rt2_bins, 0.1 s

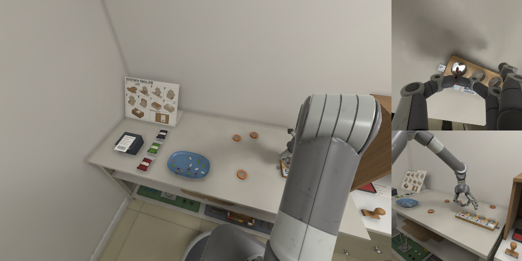R 631 -58 76, 6 -9 -99, 57 -82 11, 1, tips 0 -15 158, 30 101 174, 0 9 160, -30 100 174. Base. Camera 10 195 763, 60 33 -73, 48 -88 0

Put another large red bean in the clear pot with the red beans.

0 129 126 121 128 128 128 255 128 128 128 128 128 128 128 128 128 128 128 128 128 128 128
